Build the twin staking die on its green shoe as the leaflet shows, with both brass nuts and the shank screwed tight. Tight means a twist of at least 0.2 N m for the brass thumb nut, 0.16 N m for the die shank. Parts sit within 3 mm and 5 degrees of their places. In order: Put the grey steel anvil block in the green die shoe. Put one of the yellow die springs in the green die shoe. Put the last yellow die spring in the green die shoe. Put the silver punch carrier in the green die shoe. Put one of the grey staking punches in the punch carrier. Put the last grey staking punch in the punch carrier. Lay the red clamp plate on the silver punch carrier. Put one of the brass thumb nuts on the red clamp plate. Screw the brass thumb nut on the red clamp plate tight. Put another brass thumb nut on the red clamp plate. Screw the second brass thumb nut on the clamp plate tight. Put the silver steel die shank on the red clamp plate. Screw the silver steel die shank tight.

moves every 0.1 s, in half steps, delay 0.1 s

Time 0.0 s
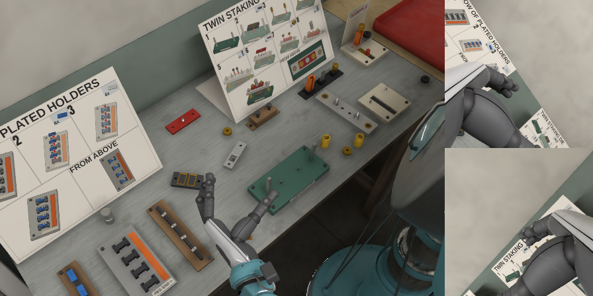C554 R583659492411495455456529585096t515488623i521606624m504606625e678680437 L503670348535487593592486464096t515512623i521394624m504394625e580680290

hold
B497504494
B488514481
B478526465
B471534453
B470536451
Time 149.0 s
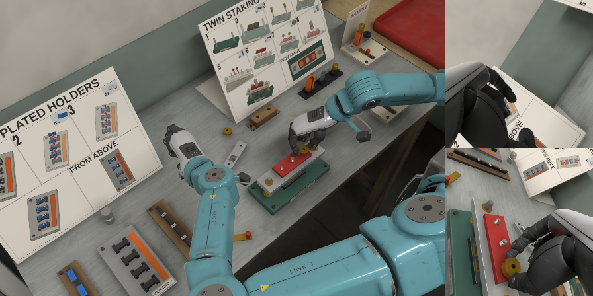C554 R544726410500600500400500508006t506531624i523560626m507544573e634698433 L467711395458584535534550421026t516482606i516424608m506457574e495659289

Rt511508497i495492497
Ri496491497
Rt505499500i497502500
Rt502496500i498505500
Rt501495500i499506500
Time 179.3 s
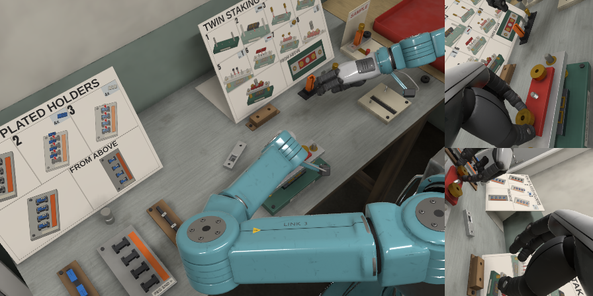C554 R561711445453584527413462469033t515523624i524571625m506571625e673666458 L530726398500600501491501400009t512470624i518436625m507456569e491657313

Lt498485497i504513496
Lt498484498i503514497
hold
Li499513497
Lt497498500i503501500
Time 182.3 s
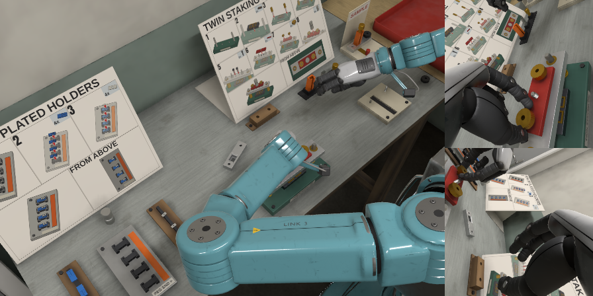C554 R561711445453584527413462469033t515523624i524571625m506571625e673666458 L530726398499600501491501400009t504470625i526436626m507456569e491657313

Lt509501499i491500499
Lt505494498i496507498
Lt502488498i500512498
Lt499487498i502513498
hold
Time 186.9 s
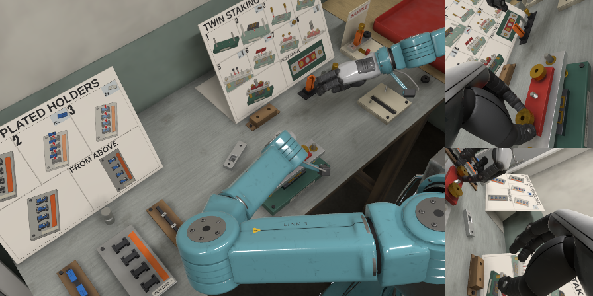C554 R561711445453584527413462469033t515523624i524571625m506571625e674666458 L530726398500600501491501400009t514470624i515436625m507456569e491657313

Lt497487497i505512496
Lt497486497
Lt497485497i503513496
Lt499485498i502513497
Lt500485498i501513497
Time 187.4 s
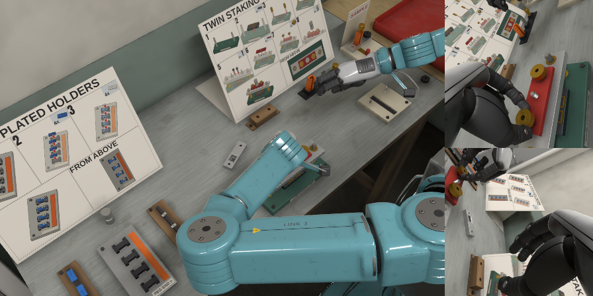C554 R561711445453584527413462469033t515523624i524571625m506571625e673666458 L530726398500600501491501400007t507469624i523438625m507456569e491657313

Lt496496500i503503500
Lt496499500i504499500
Lt496501500i505498500
Lt499502499i502496499
Lt505506500i495494500
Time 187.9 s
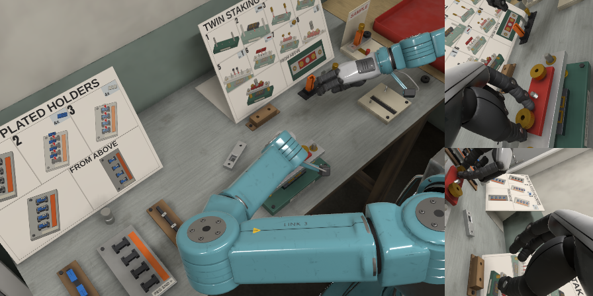C554 R561711445453584527413462469033t515523624i524571625m506571625e673666458 L530726398499600501491501400003t500467625i530440626m507456569e491657313

Lt512507500i489493500
Lt514507500i486494500
Lt510502499i490499499
Lt505495498i495506499
Lt503488498i500512498
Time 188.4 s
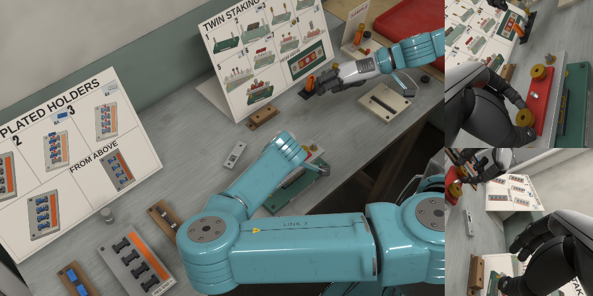C554 R561711445453584527413462469033t515523624i524571625m506571625e673666458 L530726398500600501491501400014t513474624i517432625m507456569e491657313

Lt502487498i501513498
Lt499488498
Lt498488497i503512497
Lt498488497
Lt497487497i504513496
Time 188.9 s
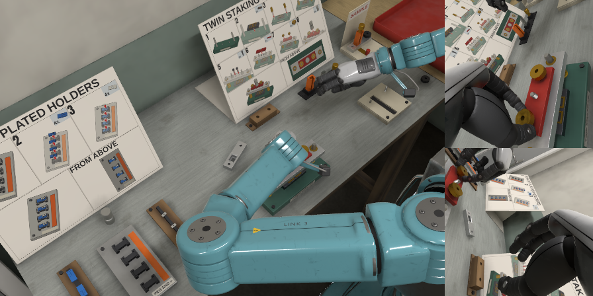C554 R561711445453584527413462469033t515523624i524571625m506571625e674666458 L530726398500600501491501400009t513470624i516436626m507456569e491657313

Lt497486497i504513496
Lt497485497i504513496
Lt498484497i503514496
Li501514497
Li500513497
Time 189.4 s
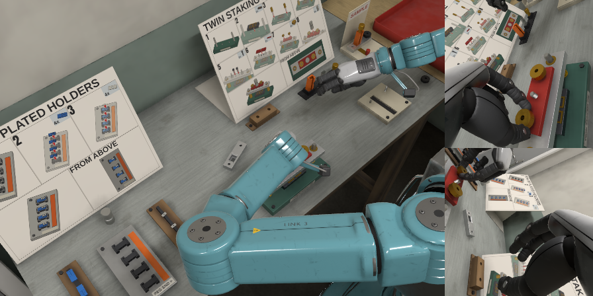C554 R561711445453584527413462469033t515523624i524571625m506571625e673666458 L530726397500600501491501400004t505467624i525439625m507456569e491657313

Lt496498500i503501500
Lt495501500i504498499
Lt497502500i503496499
Lt502505500i498494500
Lt509507500i492493500
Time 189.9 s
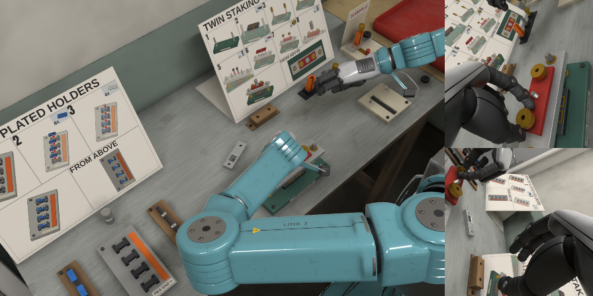C554 R561711445453584527413462469033t515523624i524571625m506571625e673666458 L530726398499600501491501400004t499466624i530439625m507456569e491657313

Lt514507500i487494500
Lt513504500i489497500
Lt508498500i493503500
Lt504491499i498509499
Lt501487498i500513498
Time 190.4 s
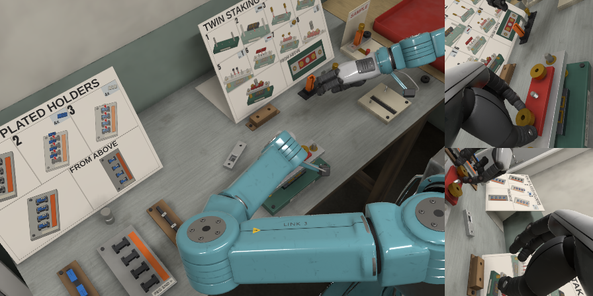C554 R561711445453584527413462469033t515523624i524571625m506571625e673666458 L530726398500600501491501400012t515472624i516434625m507456569e491657313

Lt499488497i502512497
Lt498489497
Lt497489497i503512497
Lt497488497i504512497
Lt497487497i504512496
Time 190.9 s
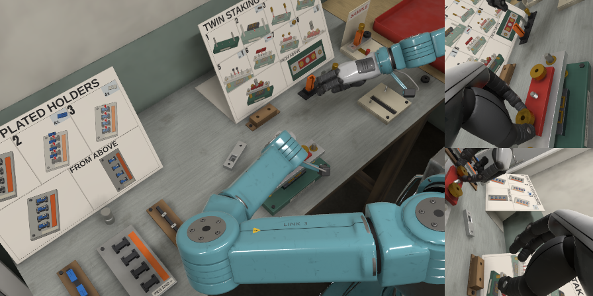C554 R561711445453584527413462469033t515523624i524571625m506571625e673666458 L530726398500600501491501400008t513470624i517436625m507456569e491657313

Lt497486497i504513496
Lt498486498i503513497
Lt500485498i502513497
hold
Lt497497500i503502500
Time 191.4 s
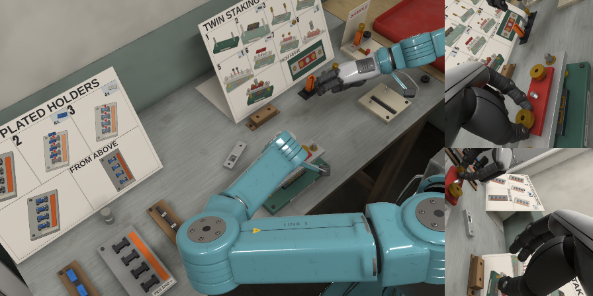C554 R561711445453584527413462469033t515523624i524571625m506571625e673666458 L530726397500600501491501400003t504466624i525441626m507456569e491657313

Lt496500500i505499500
Lt496501500i505498500
Lt500504499i501495499
Lt506507500i494493500
Lt512508500i488493500
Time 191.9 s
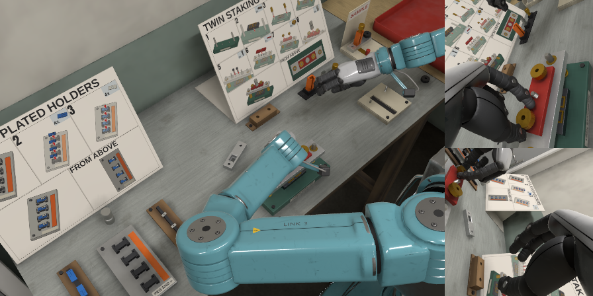C554 R561711445453584527413462469033t515523624i524571625m506571625e673666458 L530726398499600501491501400005t500467624i530438625m507456569e491657313

Lt513506500i486495500
Lt510501499i491500499
Lt505493499i496507499
Lt502488498i500512498
Lt499487498i502513498
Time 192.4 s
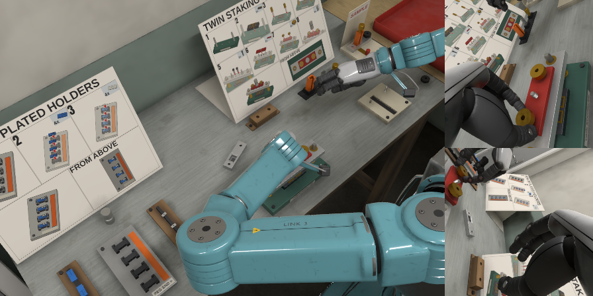C554 R561711445453584527413462469033t515523624i524571625m506571625e673666458 L530726398500600501491501400010t515471624i516435625m507456569e491657313

hold
Lt498489497i503511497
Lt497488497
Li504512496
Lt497487497i504512496
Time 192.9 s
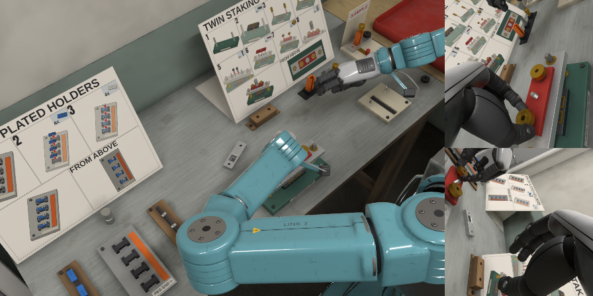C554 R561711445453584527413462469033t515523624i524571625m506571625e673666458 L530726398500600501491501400008t512469624i518437625m507456569e491657313

Lt498486497i504513496
Lt499485498i502513497
Li501513497
Lt497496500i503503500
Lt496499500i503500500
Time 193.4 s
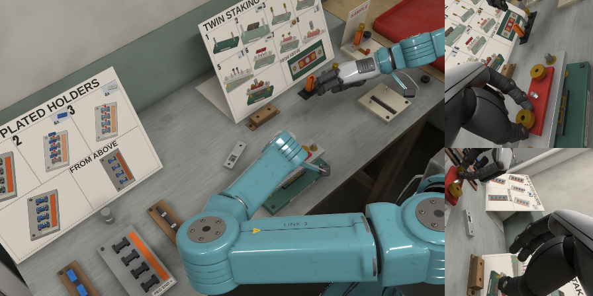C554 R561711445453584527413462469033t515523624i524571625m506571625e673666458 L530726397499600501491501400002t504466624i527441625m507456569e491657313

Lt495501500i504498500
Lt498502500i502496500
Lt504506500i497494500
Lt510507500i490492500
Lt514507500i487494500
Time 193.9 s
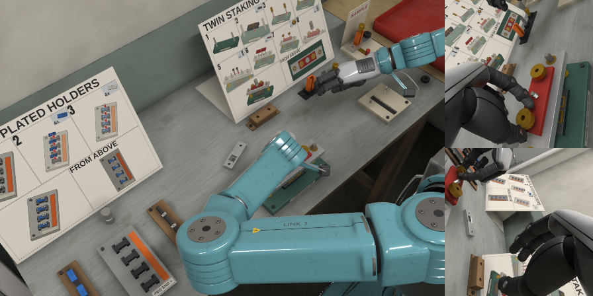C554 R561711445453584527413462469033t515523624i524571625m506571625e674666458 L530726398499600501491501400007t502469625i528437626m507456569e491657313

Lt511503499i489498499
Lt507496499i494505499
Lt503490498i498511498
Lt502487498i501513498
Lt499489497i502512497
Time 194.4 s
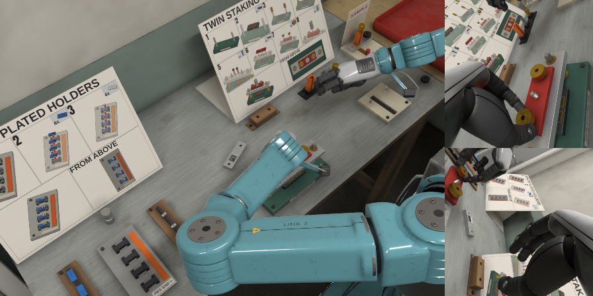C554 R561711445453584527413462469033t515523624i524571625m506571625e673666458 L530726398500600501491501400009t515470624i515436625m507456569e491657313

Lt498489497i503511497
Lt498488497
Lt497488497i504512496
Lt497487498i504512497
Lt497486498i504513497
Lt498485498i503513497
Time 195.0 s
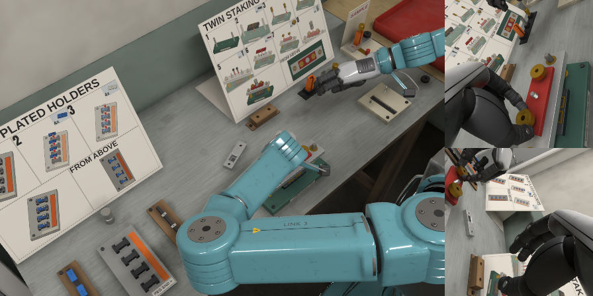C554 R561711445453584527413462469033t515523624i524571625m506571625e673666458 L530726398500600501491501400008t510469624i520437625m507456569e491657313

Li502513496
Lt501485497i500513496
Lt497498500i504502500
Lt495501500i504499500
Li504497500
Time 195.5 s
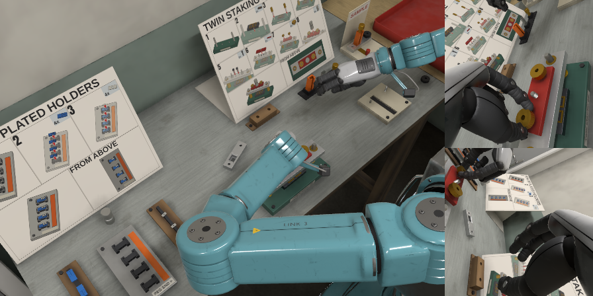C554 R561711445453584527413462469033t515523624i524571625m506571625e673666458 L530726397499600501491501400002t502465624i527441625m507456569e491657313

Lt501504500i499495500
Lt508507500i493493500
Lt513507500i487493500
Lt513506500i487495500
Lt509499499i492501499
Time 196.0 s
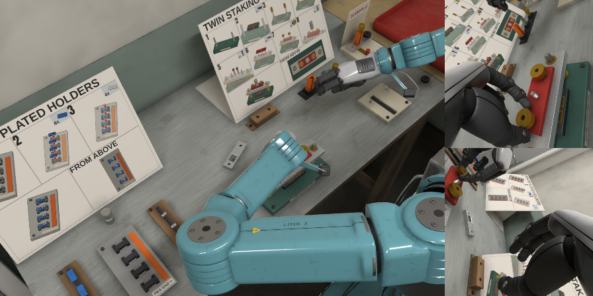C554 R561711445453584527413462469033t515523624i524571625m506571625e673666458 L530726398500600501491501400011t506471625i523434626m507456569e491657313

Lt505492498i498508498
Lt502487497i501513497
Lt499488498i502513498
Lt498489498
Lt498489497
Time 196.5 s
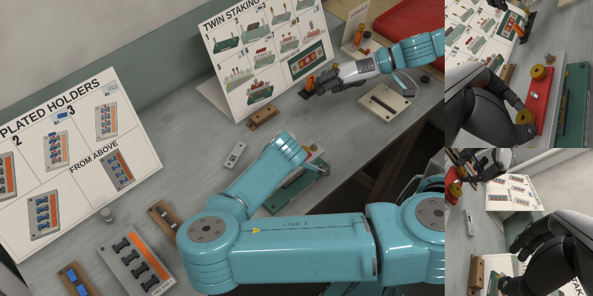C554 R561711445453584527413462469033t515523624i524571625m506571625e673666458 L530726398500600501491501400009t515470624i516436625m507456569e491657313

Lt497488497i503512496
Lt497487497i504512496
Lt497486497i505513496
Lt498485497
Lt499485498i502513497
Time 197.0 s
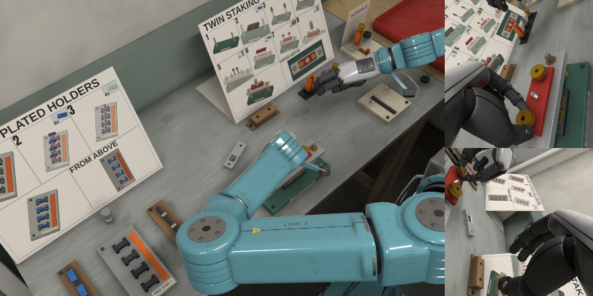C554 R561711445453584527413462469033t515523624i524571625m506571625e673666458 L530726398500600501491501400007t509469624i521438625m507456569e491657313

Lt500485498i500513497
Lt496496500i503503500
Lt496499500i505500500
Lt496501499i505498499
Lt499503499i501496499
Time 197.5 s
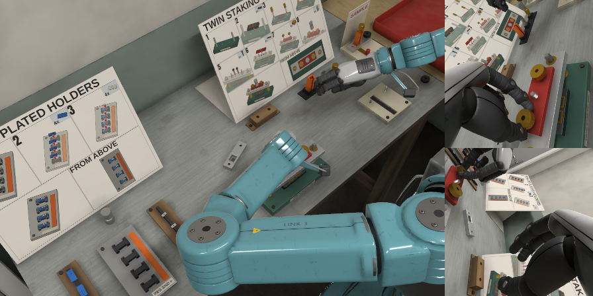C554 R561711445453584527413462469033t515523624i524571625m506571625e673666458 L530726398499600501491501400002t501466625i528441626m507456569e491657313

Lt505506500i495493500
Lt511508500i489492500
Lt514506500i487494500
Lt511502500i490499500
Lt506495499i495506499
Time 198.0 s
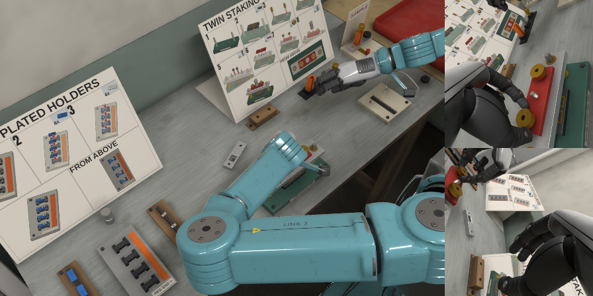C554 R561711445453584527413462469033t515523624i524571625m506571625e673666458 L530726398500600501491501400014t509473624i520432625m507456569e491657313

Lt503489498i500512498
Lt501487497i501514497
Lt499488498i502512498
Lt498489497i502511497
Lt498488498i504512497
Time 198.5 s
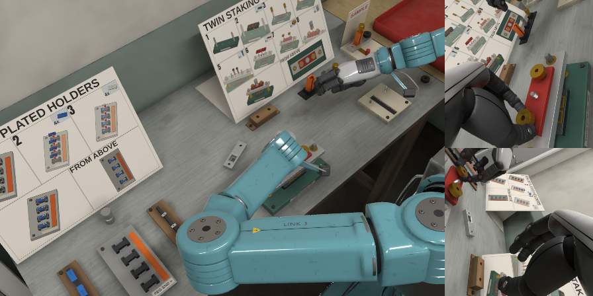C554 R561711445453584527413462469033t515523624i524571625m506571625e673666458 L530726398500600501491501400009t514470624i516436625m507456569e491657313

Lt497487497i504512496
Lt497486497i505512496
Lt497485497i504513496
hold
Lt500485498i501513497
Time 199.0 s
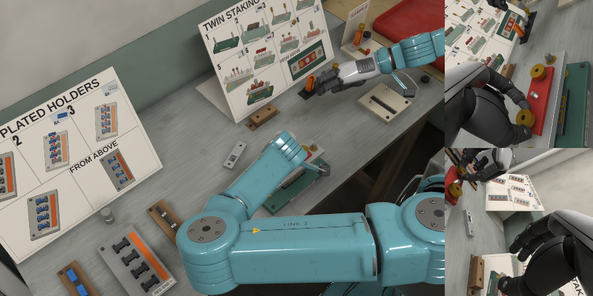C554 R561711445453584527413462469033t515523624i524571625m506571625e673666458 L530726397499600501491501400006t507468624i524439625m507456569e491657313

Li499513497
Lt496498500i503501500
Lt495501500i504497500
Lt497502500i503496500
Lt502504500i498494500
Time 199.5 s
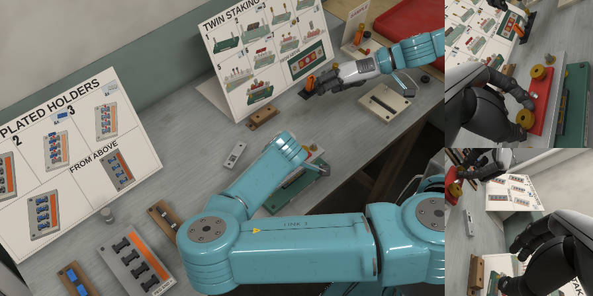C554 R561711445453584527413462469033t515523624i524571625m506571625e673666458 L530726398499600501491501400003t500467625i530440625m507456569e491657313

Lt509507500i491493500
Lt514507500i487493500
Lt513504499i489497500
Lt508498499i493503499
Lt504491498i498510498
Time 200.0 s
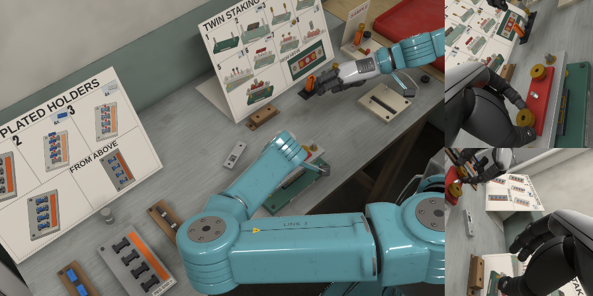C554 R561711445453584527413462469033t515523624i524571625m506571625e673666458 L530726398500600501491501400014t514473624i517432625m507456569e491657313

Lt501487498i500513498
Lt499488498i502513498
Lt498488497
Lt497488497i503512496
L498502501t497487497i504512496
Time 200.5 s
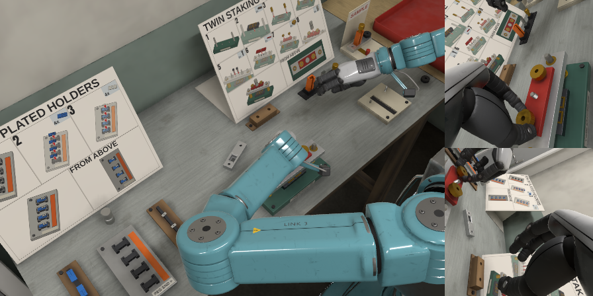C554 R561711445453584527413462469033t515523624i524571625m506571625e674666458 L530726398500600501491501400009t514470624i516436626m507456569e491657313

Lt497486497i505513496
Lt497485497
Lt498485497i503513496
Lt499485498i501514497
Lt501485498i500513497
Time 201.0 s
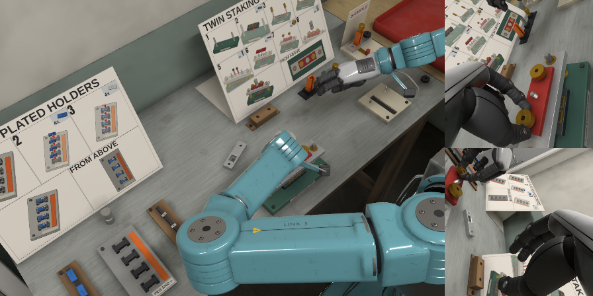C554 R561711445453584527413462469033t515523624i524571625m506571625e673666458 L530726398500600501491501400005t506467624i524439625m507456569e491657313

Lt497497500i503502500
Lt496500500i505499500
Lt496502500i504497500
Lt500504500i501495500
Lt507507500i494493500
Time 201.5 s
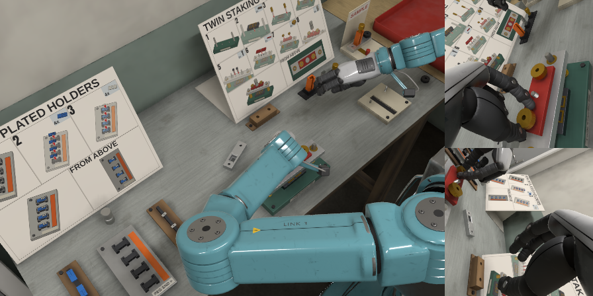C554 R561711445453584527413462469033t515523624i524571625m506571625e673666458 L530726398499600501491501400004t499467625i530440626m507456569e491657313

Lt512507500i488493500
Lt514506500i487495500
Lt509500499i491500499
Lt505493498i496507498
Lt502487497i500513497
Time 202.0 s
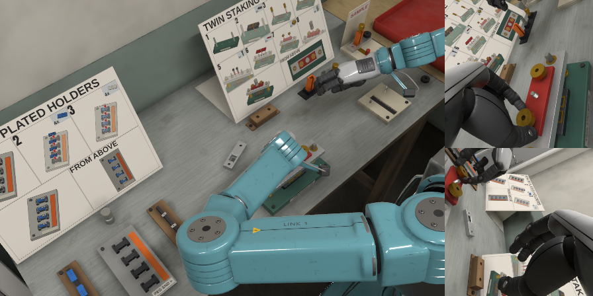C554 R561711445453584527413462469033t515523624i524571625m506571625e673666458 L530726398500600501491501400013t514473624i516433625m507456569e491657313

Lt499488498i501513498
hold
Lt498489497i503511497
Lt498488497i504511497
Lt497487497i505512496
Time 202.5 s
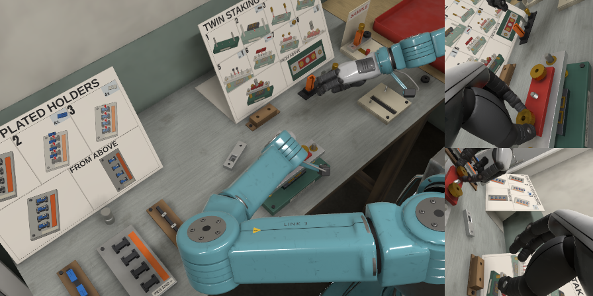C554 R561711445453584527413462469033t515523624i524571625m506571625e674666458 L530726398500600501491501400009t513470624i517437625m507456569e491657313

Lt497486497i504512496
Lt498485498i503513497
Lt499485498i502513497
hold
Lt497497500i503502500
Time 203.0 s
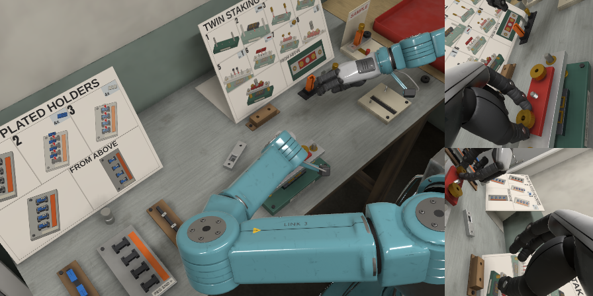C554 R561711445453584527413462469033t515523624i524571625m506571625e673666458 L530726398500600501491501400003t504466625i525441626m507456569e491657313

Lt497499500i504500500
Lt496501500i505498500
Lt498502499i502497499
Lt504506500i497494500
Lt510508500i490492500
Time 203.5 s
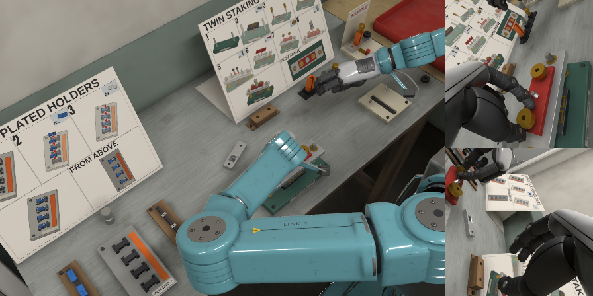C554 R561711445453584527413462469033t515523624i524571625m506571625e673666458 L530726398499600501491501400004t500467624i530439625m507456569e491657313

Lt514507500i487493500
Lt511503499i489498499
Lt506496499i494505499
Lt503490498i499511498
Lt502487498i501513498
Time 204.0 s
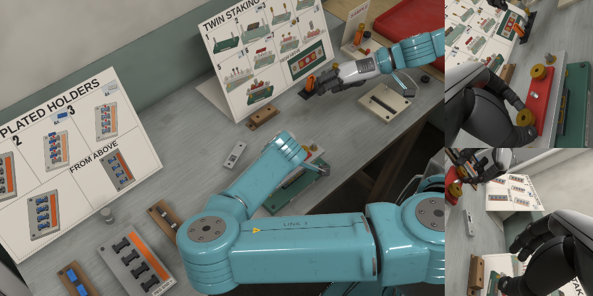C554 R561711445453584527413462469033t515523624i524571625m506571625e673666458 L530726398500600501491501400011t514472624i516435625m507456569e491657313

Lt499489498i502512498
Lt498489497
Lt497488497i503511497
Li504511496
Lt497487497i504512496
Lt498486498i504512497
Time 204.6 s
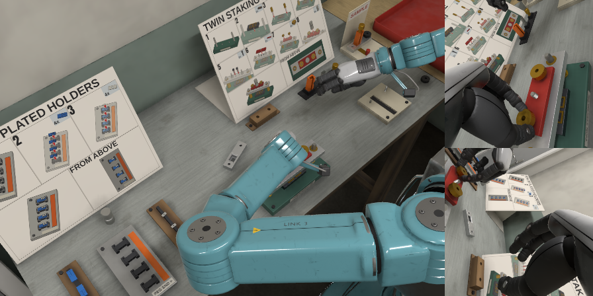C554 R561711445453584527413462469033t515523624i524571625m506571625e674666458 L530726398500600501491501400008t511470624i518437625m507456569e491657313

Lt498485498i503513497
Lt500485498i502513497
hold
Lt497498500i503501500
Lt495501500i504498500
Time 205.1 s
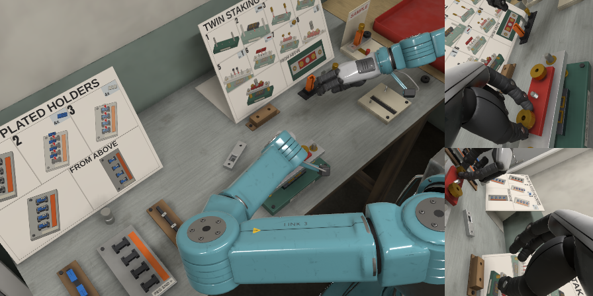C554 R561711445453584527413462469033t515523624i524571625m506571625e673666458 L530726398500600501491501400002t503465624i526442625m507456569e491657313

Lt496502500i504497500
Lt501504500i500495500
Lt508507500i493493500
Lt513507500i487493500
Lt513506500i487495500
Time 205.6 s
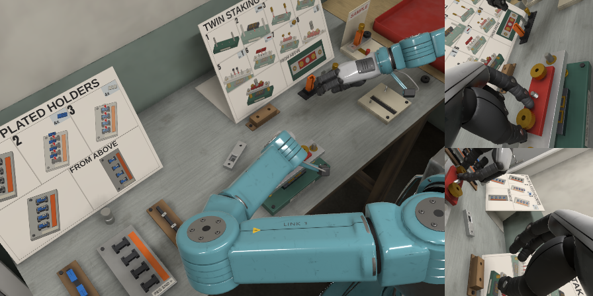C554 R561711445453584527413462469033t515523624i524571625m506571625e673666458 L530726398499600501491501400008t502469625i528437626m507456569e491657313

Lt509499499i492501499
Lt504492498i497508498
Lt502487497i500513497
Lt499488498i502513498
Lt498489498
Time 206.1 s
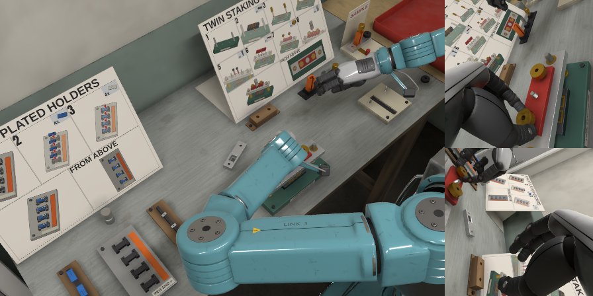C554 R561711445453584527413462469033t515523624i524571625m506571625e673666458 L530726398500600501491501400009t515470624i515436625m507456569e491657313

Lt498489497i503511497
Lt497488497i503511496
Lt497487497i504512496
Lt497486497i504512496
Lt498485498i504513497
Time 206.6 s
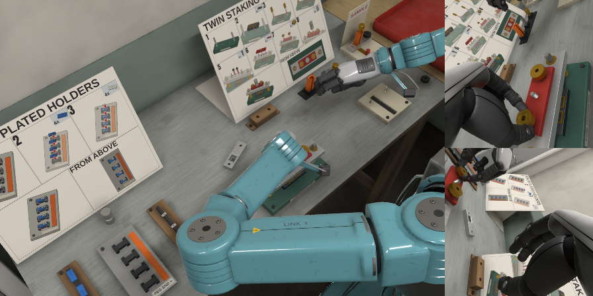C554 R561711445453584527413462469033t515523624i524571625m506571625e674666458 L530726398500600501491501400008t511470624i519437625m507456569e491657313

Lt499485498
Lt501485498i501513497
Lt497496500i503502500
Lt496499500i504500500
Lt495501500i504498500
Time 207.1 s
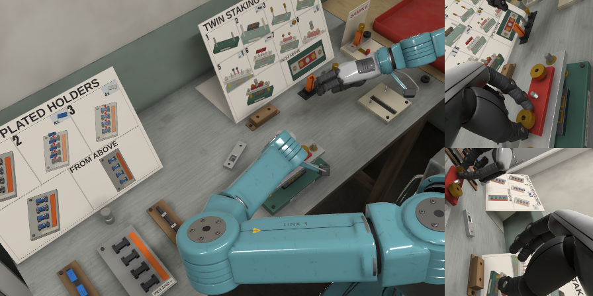C554 R561711445453584527413462469033t515523624i524571625m506571625e673666458 L530726398499600501491501400002t503466625i527441626m507456569e491657313

Lt499503499i501496499
Lt505506499i495493499
Lt512508499i489492500
Lt514507500i487494501
Lt511502500i491499500
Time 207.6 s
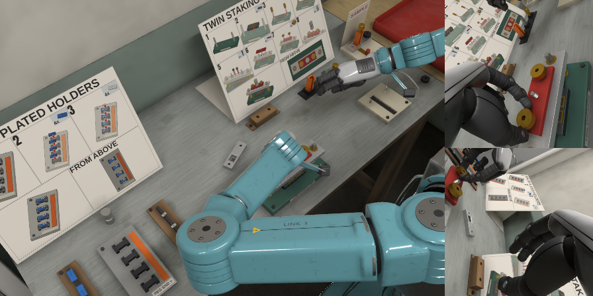C554 R561711445453584527413462469033t515523624i524571625m506571625e673666458 L530726398499600501491501400010t505470624i525435625m507456569e491657313

Lt506495499i496506499
Lt502488498i499512498
Lt501487497i500513497
Lt498488497i501511497
Li503511497
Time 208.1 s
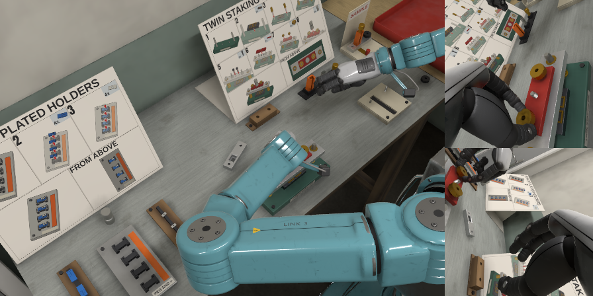C554 R561711445453584527413462469033t515523624i524571625m506571625e673666458 L530726398500600501491501400009t515470624i515436625m507456569e491657313

Lt498488497i504511497
Lt497487497i504512497
Lt497486498i504512497
Lt497486498i504513497
Lt498485498i503513497
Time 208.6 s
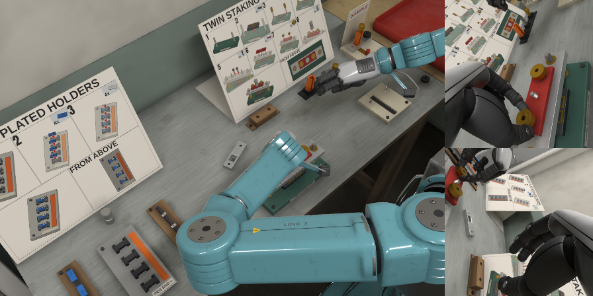C554 R561711445453584527413462469033t515523624i524571625m506571625e673666458 L530726398500600501491501400008t510469624i520437625m507456569e491657313

Lt500485497i502513496
hold
Lt496498500i503501500
Lt495501500i504498500
Lt497502500i503496500
